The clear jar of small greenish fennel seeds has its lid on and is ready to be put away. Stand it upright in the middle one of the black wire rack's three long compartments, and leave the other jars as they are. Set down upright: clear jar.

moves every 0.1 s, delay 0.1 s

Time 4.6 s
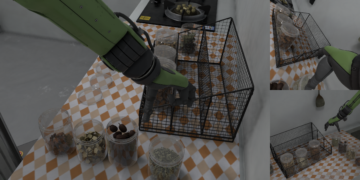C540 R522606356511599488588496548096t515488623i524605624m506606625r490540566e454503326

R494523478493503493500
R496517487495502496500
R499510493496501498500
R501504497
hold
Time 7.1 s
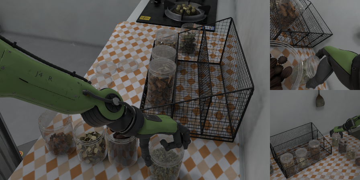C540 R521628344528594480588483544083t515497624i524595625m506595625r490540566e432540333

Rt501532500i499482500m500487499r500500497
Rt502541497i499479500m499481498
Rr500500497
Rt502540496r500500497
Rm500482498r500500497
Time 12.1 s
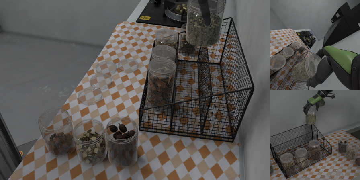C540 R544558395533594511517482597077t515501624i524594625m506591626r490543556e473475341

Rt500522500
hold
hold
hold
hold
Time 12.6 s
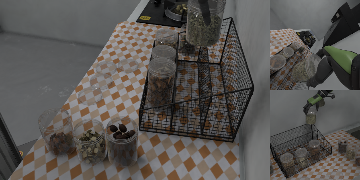C540 R544558395533594511517482597077t515501624i524594625m506591626r490543556e473475341

hold
hold
hold
hold
hold
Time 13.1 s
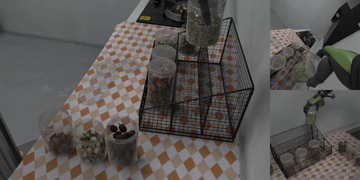C540 R544558395533594511517482597077t515501624i524594625m506591626r490543556e473475341

hold
R500500501499501500500
R500502501498502501500
R500503502497502503500
R500504502496502504500
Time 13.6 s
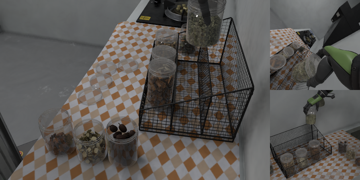C540 R544558396533594510518484597077t515501624i524594625m506591626r490543556e474474342

R500504502495502505500
R500505502495502505500
R500504502496503504500
R500502501
R500501500
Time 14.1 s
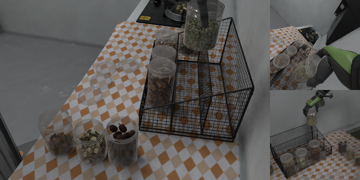C540 R544561396525597501523493597077t515501624i524594625m506591626r490543556e478470348

R500500500500501500500
hold
hold
hold
hold
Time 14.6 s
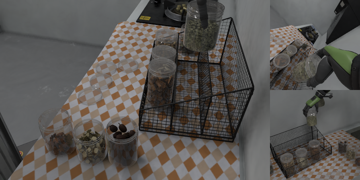C540 R544561396525597500524493597077t515501624i524594625m506591625r490543556e478470348

R499501500
R499506500e500507500
R500515500e500515501
R501523501e501522501
R501527501e501524501
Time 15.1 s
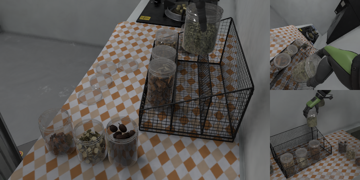C540 R544564396525597500524493597077t515501624i524594625m506591625r490543556e478473348

R501527501t502522500i499484501e501524501
R501526501e501524501
R501525501e500523501
R501524501i498484501e500523500
R501521501t501521500e500522500
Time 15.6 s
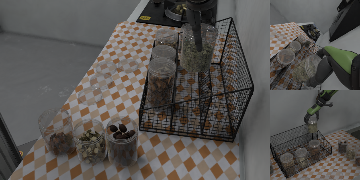C540 R544578396525597499525494597077t515501624i524594625m506591625r490543556e479485348

R501515501e500519501
R501507501i498485501m500493499e500510501
hold
hold
Rt502520501
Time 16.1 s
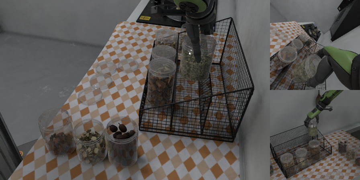C540 R544585396525597500524493597077t515500624i524593625m506591625r490543556e478493348

hold
hold
Rt501521500
Rt501524500i498484501m501492499
hold
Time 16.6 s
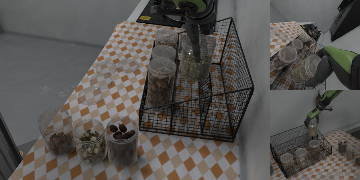C540 R544585396525597500524493597077t515500624i524593625m506591625r490543556e478493348

hold
hold
Rt500522500
hold
hold
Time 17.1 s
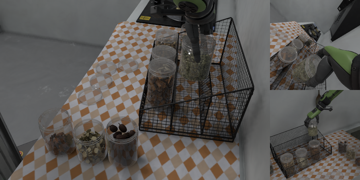C540 R544585396525597500524493597077t515500624i524593625m506591625r490543556e478493348

hold
hold
hold
hold
hold
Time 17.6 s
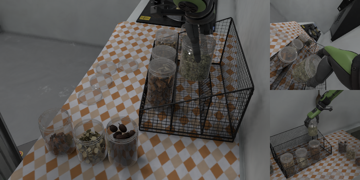C540 R544585396525597500524493597077t515500624i524593625m506591625r490543556e478493348

hold
hold
hold
hold
hold
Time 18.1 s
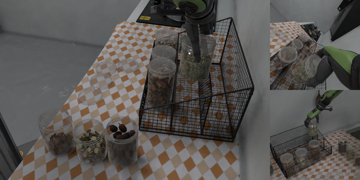C540 R544585396525597500524493597077t515500624i524593625m506591625r490543556e478493348

hold
Rt502521500i498485501m501493499
hold
hold
hold
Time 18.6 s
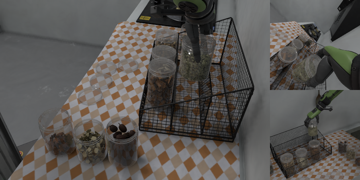C540 R544585396525597500524493597077t515500624i524593625m506591625r490543556e478493348

Rt501520501i498486501m500494500
R500500500t501519501
R500504500t501518501m500495500e500505501
R500511501t501521500i499485501m501493499e500511501
R500517501t501523500i499484501e500518501
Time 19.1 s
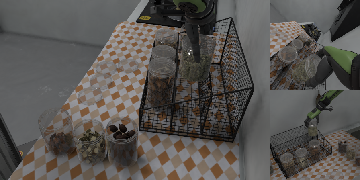C540 R544585396525597500524493597077t515500624i524593625m506591626r490543556e478494348

R500522501m501492499e501521501
R500527500t501522500m500493499e501523501
R500529500i498485501e501524501
R501525501t501521500e501523501
R502524501e500522501
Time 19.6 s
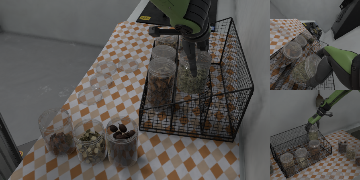C540 R544597396525597500525494597077t515500624i524593625m506591625r490543556e478505348

R502523501e500523501
R501525501t501520501i498486501m501494500e500523500
R501524501e500523500
R501524501t501519501e500523501
R501524501t501521500i498485501e500523501
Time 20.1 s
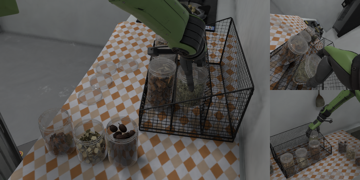C540 R544610396525597500525494597077t515500624i524593625m506591626r490543556e479517348

R501524501t501524500i498484501m500492499e501523501
R501525501e501523501
R501524501e501523501
R501522501m501492499e500522501
R501516501e500520501
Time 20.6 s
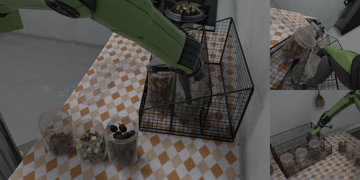C540 R544622396525597500525494597077t515500624i524593625m506591626r490543556e479530348

R501508501e500512501
R500502501
Rt502522500m501493499
hold
hold
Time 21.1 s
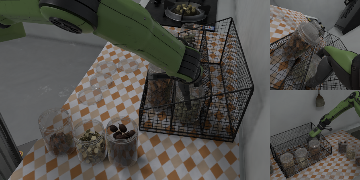C540 R544627396525597500524493597077t515500624i524593625m506591626r490543556e478535348

hold
Rt501520501i499486501m500494500
Rt500509501i499494501m500497500
Rt500499500i500501500m500501500
Rt500499500i500502500m500502500
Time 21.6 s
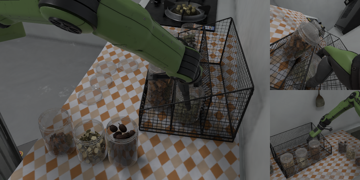C540 R544627396525597500524493597078t515500624i524593625m506591626r490543556e478535348

Rt500498500i500503500m500503500
Rt500497500i500503500m500504500
Rt500492500i499508500m500510500r500499503
Rt500490498i499509499m500511500r500499505
Rt500492497r500499505
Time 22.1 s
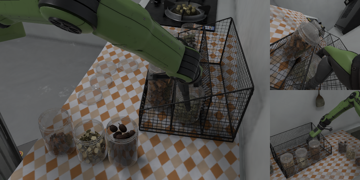C540 R544627396525597501524493597091t515493624i524600625m506598626r490542556e478535348

Rt500496498r500499506
Ri500499500r500499505
R500500500500499500500t500502501r500499504
R500498500500497500500t500504502
R500495500500495500500i501501500
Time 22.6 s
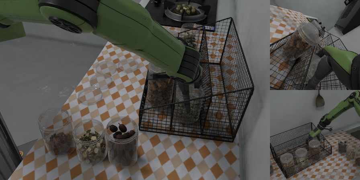C540 R544626396525597500524493597096t515484621i523605625m506605626r490541565e478535348

R500492501500493500500t500505502
R500489501500492500500i501503499
R500487500500491500500i500502500
R500486500500490500500t500499500
R500485500500489500500
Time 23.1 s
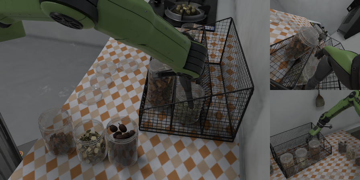C540 R544622396525597504512493599096t515490624i524605624m506605626r490540566e479534349

R500483500500489500500
R499482500500488500500
R498482500500488500500
R496482500500487500500
R495482500500486500500
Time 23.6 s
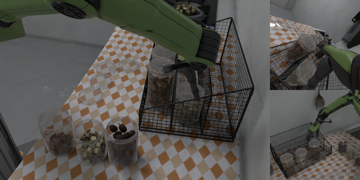C540 R544614396524597509491493599096t515488623i524606624m506605626r490540566e479530352

R494482500500485500500
R493482500499485500500
R493481499499484501500
R493481500500485501500
R493483500500486500500
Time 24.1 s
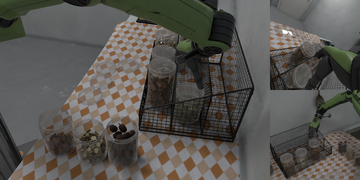C540 R541604396521597514465494594096t515488623i524606624m506605626r490540566e480526355

R494487500500489500500
R496491500500492500500
R498495500500496500500
hold
hold
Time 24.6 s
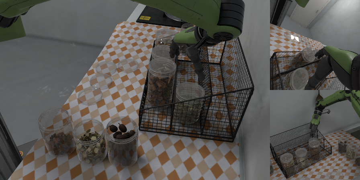C540 R538598396518597518449494586096t515488623i524606624m506605626r490540566e481524358

hold
hold
hold
hold
hold
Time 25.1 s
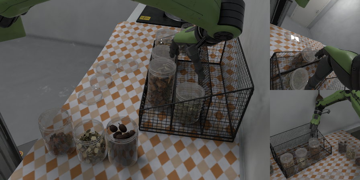C540 R538598396518597518449494586096t515488623i524606624m506605626r490540566e481524358

hold
hold
hold
hold
hold
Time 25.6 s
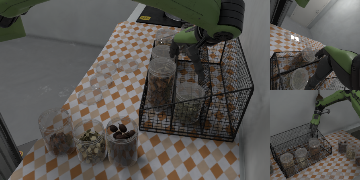C540 R538598396518597518450494586096t515488623i524606624m506605626r490540566e481524358

hold
hold
hold
hold
hold
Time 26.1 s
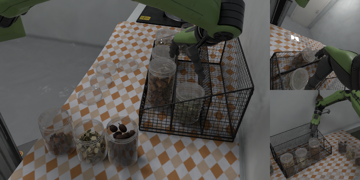C540 R538598396518597518450494586096t515488623i524606624m506605626r490540566e481524358

done
